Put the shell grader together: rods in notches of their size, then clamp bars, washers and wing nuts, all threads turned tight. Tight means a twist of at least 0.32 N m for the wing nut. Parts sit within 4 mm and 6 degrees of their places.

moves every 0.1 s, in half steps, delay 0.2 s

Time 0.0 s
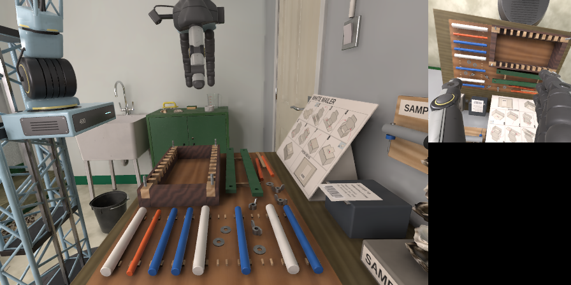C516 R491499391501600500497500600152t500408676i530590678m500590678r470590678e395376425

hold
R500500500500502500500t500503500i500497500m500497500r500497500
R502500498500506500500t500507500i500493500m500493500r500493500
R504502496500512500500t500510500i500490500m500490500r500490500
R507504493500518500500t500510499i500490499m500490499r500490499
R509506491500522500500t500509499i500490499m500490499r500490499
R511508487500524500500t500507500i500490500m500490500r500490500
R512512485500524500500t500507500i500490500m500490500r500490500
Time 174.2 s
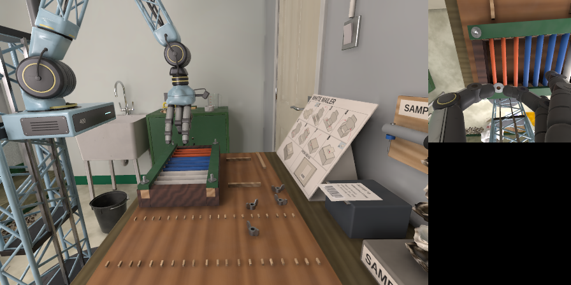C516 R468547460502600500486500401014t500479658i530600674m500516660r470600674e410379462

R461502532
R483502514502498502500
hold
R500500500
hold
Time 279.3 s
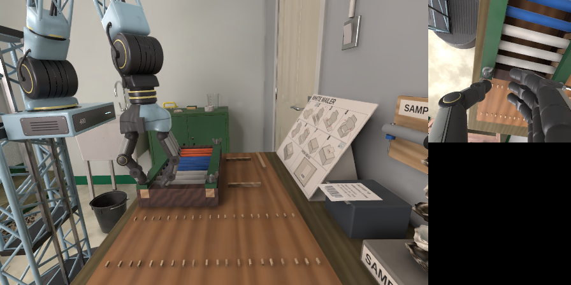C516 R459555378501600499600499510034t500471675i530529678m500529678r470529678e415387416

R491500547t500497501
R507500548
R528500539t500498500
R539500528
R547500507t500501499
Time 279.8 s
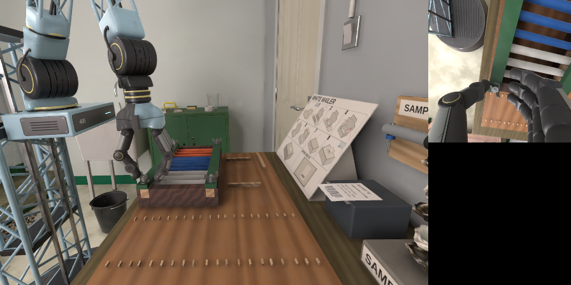C516 R455555388501600499600499510038t500468676i530528678m500529678r470529678e412384421

R547500489
R537500470t500503499
R526500459
R505498453t500503499
R487500453t500503500
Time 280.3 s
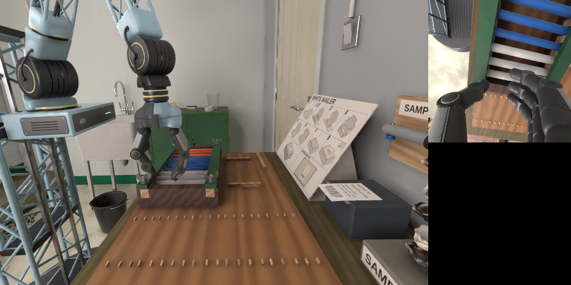C516 R465555387500600499600500510039t500467676i530529678m500529678r470529678e417386422

R468500463
R457502476
R451500497
R456500517t500497501
R465500534
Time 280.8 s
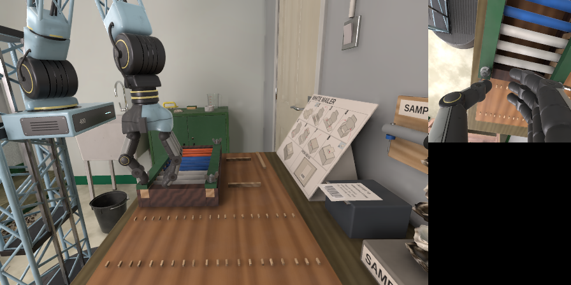C516 R460555378501600499600499510034t500472675i530529678m500529678r470529678e415387416

R479500545t500497501
R499500548t500497501
R517498546t500497500
R536500534
R546500519
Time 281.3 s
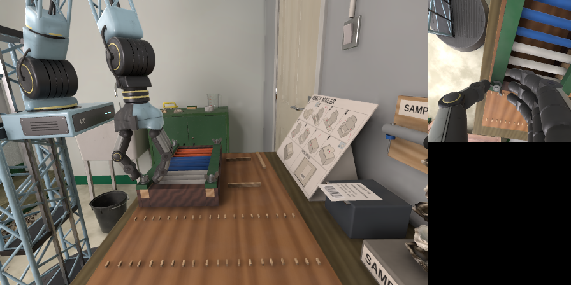C516 R454555387501600499600499510038t500468677i530529678m500529678r470529678e411384420

R550500497t500502499
R544500477t500503499
R530500463t500504499
R515500454
R495498452t500504500
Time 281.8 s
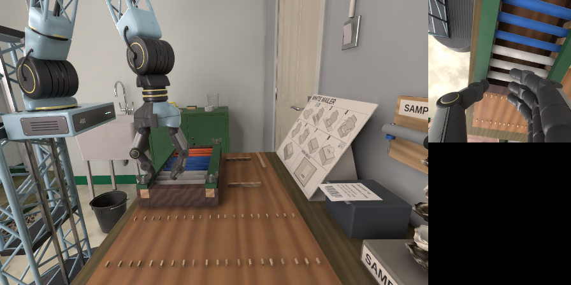C516 R465555388500600499600500510039t500466676i530529678m500529678r470529678e417386422

R477500456t500502500
R461502470
R452502487
R453500509t500498501
R459498527
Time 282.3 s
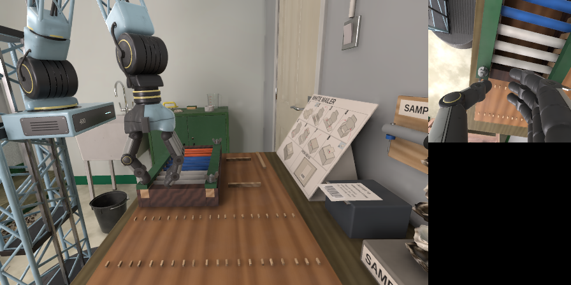C516 R461555378501600499600499510034t500471675i530529678m500529678r470529678e416387416

R472498541t500497501
R489500549
R511500547t500497500
R522500538
R503502512
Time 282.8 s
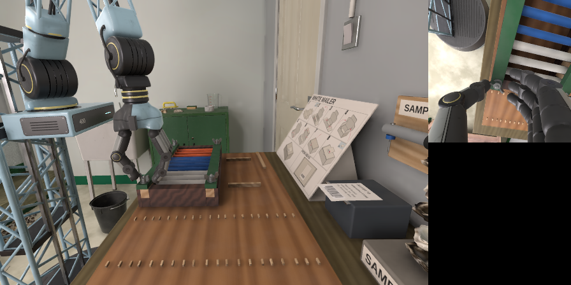C516 R454555386501600499600499510037t500468676i530529678m500529678r470529678e411384419

R477504490
R474502483t500502500
hold
hold
hold
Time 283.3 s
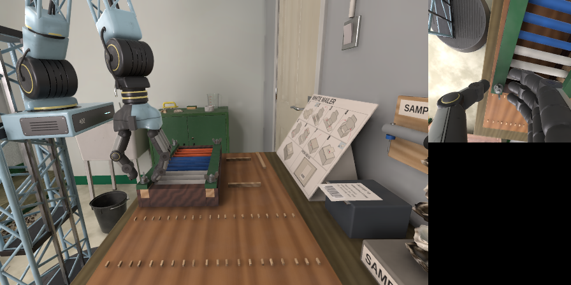C516 R452555387501600499600499510038t500467676i530529678m500529678r470529678e411383420

Rt500502500i500499501m500499501r500498500
Rt500506500i500496501m500496501r500495500
Rm500495500r500495500
Rt500506500i500494500m500494500r500495500
Rt500506500i500494500m500494500r500495500
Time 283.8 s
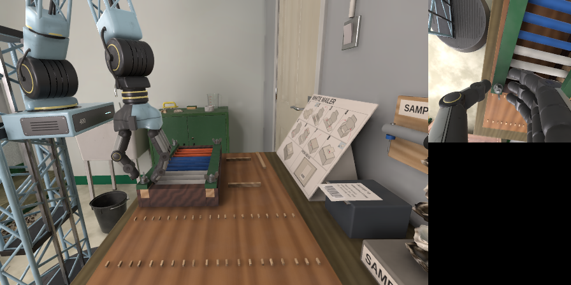C516 R452555387501600499600499510032t500471676i530527679m500527679r470526678e411383420

Rt500506500i500494500m500494500r500495500
Rt500506500i500494500m500494500r500495500
Rt500506500i500494500m500494500r500495500
Rt500506500i500494500m500494500r500495500
Rt500503500i500494500m500494500r500494500
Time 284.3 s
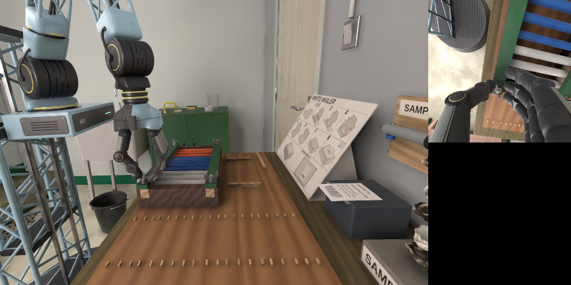C516 R452555387501600499600499510015t500480676i530518679m500518679r470519678e411383420

Rt500500499i500494500m500494500r500494500
Ri500494499m500494499r500494499
Ri500495499m500494499r500494499
Rt500507498i500497499m500497499r500497499
Rt500518493i500493497m500493497r500493497
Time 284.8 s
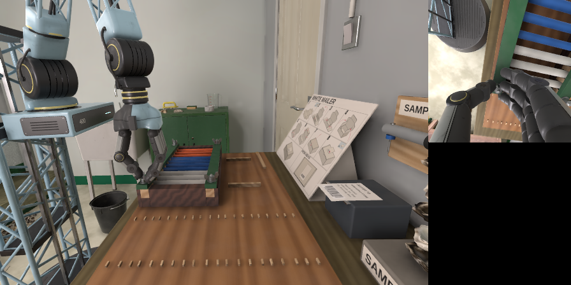C516 R452555387501600499600499510005t500481676i530509678m500510678r470512678e411383420

Rt500527487i500488494m500489494r500488494
Rt500526486i500488494m500486493r500487494
Rt500523488m500482492
Rm500480491r500492497
Rm500479491
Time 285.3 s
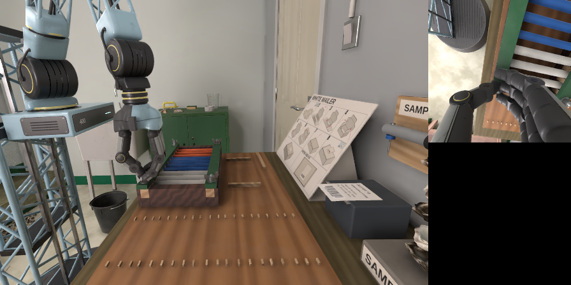C516 R452556387501600499600499510000t500489674i530497672m500510678r470505676e411384420

Ri500499500m500479490
R500498500500504500500
R502498500500522500500
R506498499500546500500
R510498497500574502500
R512498495500596502500e534506539
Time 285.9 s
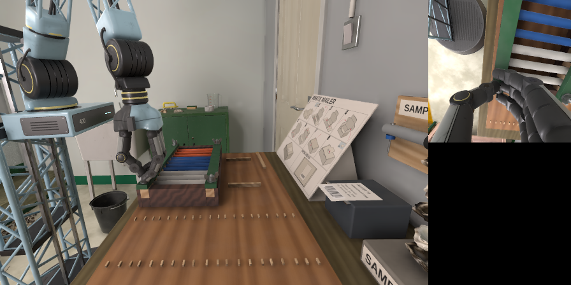C516 R453556387501600499600499500000t500489674i530494672m500510678r470505676e411384420

R511498493500608500500m500478490e537508542
R511498491500610500500e534508541
R507498489500610500500e532510537
R507498487500610502500e532512537
R503498488500610500500e532512537
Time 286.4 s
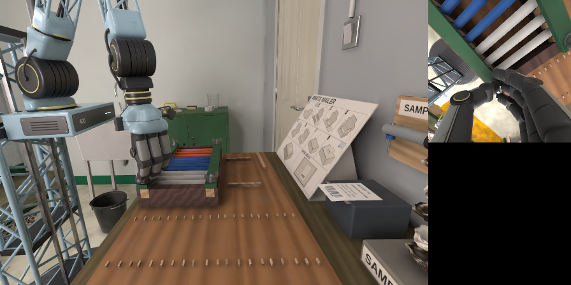C516 R455556385501600500564499423000t500489674i530494672m500510678r470505676e419385428

R501498486500610500500m500477489e532512537
R497498486500612500500e532514537
R495498487500612502500e532516537
R493498489500610502500e532516537
R491498489500610500500m500479490r500488495e532518537
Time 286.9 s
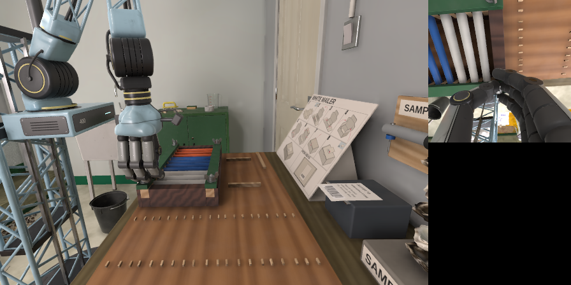C516 R456555382501600500481500402000t500489674i530494672m500509678r470507677e427389437

R489498491498602500500e530518535
R489498493498594500500t500523488r500485494e528518533
R489498495500584500500e525516531
R492500497500574500500m500481490r500482492
R492500499500560500500
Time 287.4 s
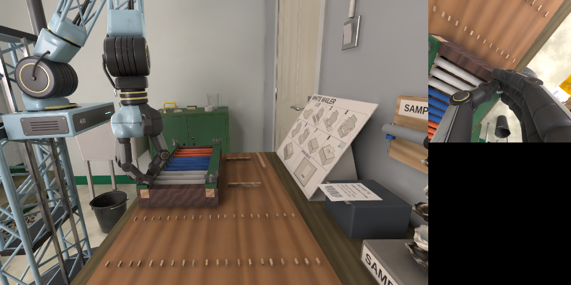C516 R454555380500600500408500461000t500487675i530494672m500508678r470512679e435394446

R494500499498544500500m500482490r500479491
R496500500498526498500
hold
hold
R498500500500506500500
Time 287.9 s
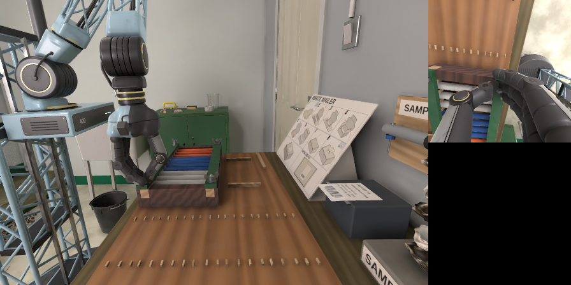C516 R452555380500600499400500497000t500486675i530494672m500507678r470515679e439397451

hold
R498500500500504500500t500513495m500491496r500488496
R498500500500500500500t500501500m500500501r500499500
R498500500500496498500t500499500i500501500m500501500r500501500
R498502500500490498500
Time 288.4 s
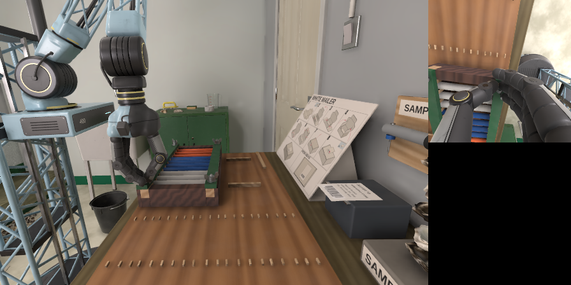C516 R452555380500600500400500497000t500485676i530494672m500507678r470515679e439397451

R498496500500486500500t500500499i500502500m500501499r500501499
R500486500498486500500t500500499i500502500m500502500
R498470502498488500500t500497499i500506501m500506500r500505500
R494448505t500492499i500518504m500511500r500507500
R487426507t500497500i500515505m500506500r500501500
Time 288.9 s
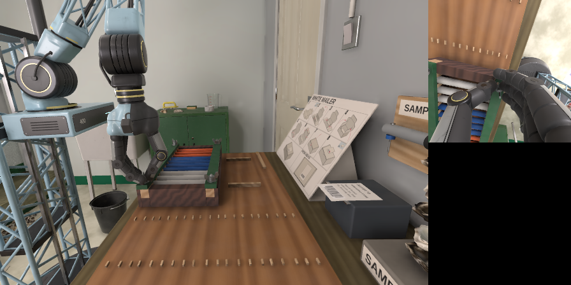C516 R452553380501600499401500486003t500483676i530496671m500509678r470517679e437395451

R479408514t500496500i500515504m500506500r500501499
R474404519t500494501i500513503m500507501r500504500
R474408519t500491501i500514502m500510501r500508500
R476418517t500489500i500514501m500511500r500510500
R481434512t500488500i500513501m500511500r500511500
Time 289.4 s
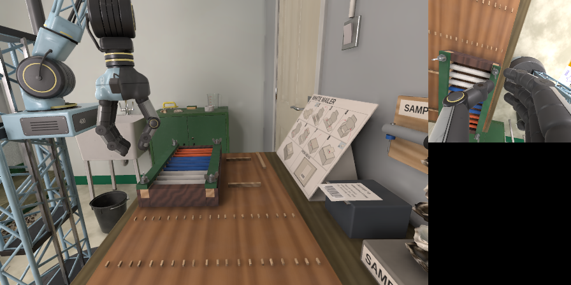C516 R447533383501600499401501485022t500475676i530518677m500521678r470523679e420384459

R487454509t500488500i500513501m500512500r500511500
R494476505t500488500i500512500m500511500r500511500
Rt500493500r500506500
hold
Rt500499500
